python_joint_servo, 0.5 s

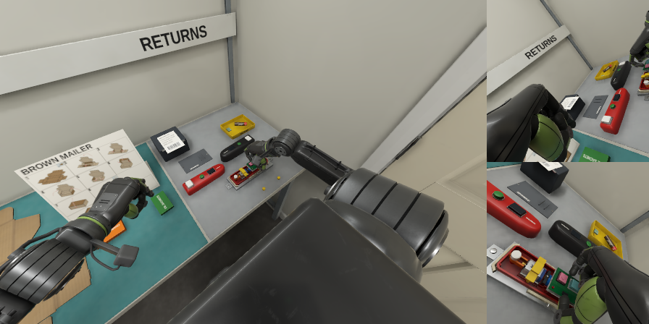R joints -14 46 8 123 38 -68 19, 387 -350 38, 1 2 -100, 100 1 1, 22, tips 17 21 107, 17 71 108, 7 45 62, -10 42 56, -22 42 51. L joints 45 45 -62 136 23 -52 44, 406 15 180, 33 -35 -88, -63 61 -48, 0, tips 21 -44 80, 17 -47 124, 6 -44 74, -10 -40 66, -22 -38 60. Torso joints 451. Base. Head -39 52. Camera 80 -48 593, 49 -39 -78, -62 -78 0
right.servo_j([-0.253, 0.801, 0.145, 2.155, 0.660, -1.194, 0.335])
right.gripper.move(0.022)
right.move_thumb(0.017, 0.021, 0.107)
right.move_index(0.017, 0.071, 0.108)
right.move_middle(0.007, 0.045, 0.062)
right.move_ring(-0.010, 0.042, 0.056)
right.move_little(-0.022, 0.042, 0.051)
left.servo_j([0.782, 0.792, -1.084, 2.373, 0.400, -0.913, 0.767])
left.gripper.move(0.000)
left.move_thumb(0.021, -0.044, 0.080)
left.move_index(0.017, -0.047, 0.124)
left.move_middle(0.006, -0.044, 0.074)
left.move_ring(-0.010, -0.040, 0.066)
left.move_little(-0.022, -0.038, 0.060)
torso.move(0.451)
base.move(0.000, 0.000, 0.000)
head.move(-0.673, 0.900)

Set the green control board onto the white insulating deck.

right.servo_j([-0.257, 0.793, 0.136, 2.140, 0.650, -1.175, 0.327])
right.gripper.move(0.007)
right.move_thumb(0.016, 0.029, 0.104)
right.move_index(0.018, 0.063, 0.105)
right.move_middle(0.007, 0.044, 0.063)
right.move_ring(-0.010, 0.043, 0.056)
left.move_thumb(0.021, -0.044, 0.081)
left.move_index(0.017, -0.048, 0.125)
left.move_middle(0.006, -0.043, 0.074)
left.move_little(-0.022, -0.039, 0.061)
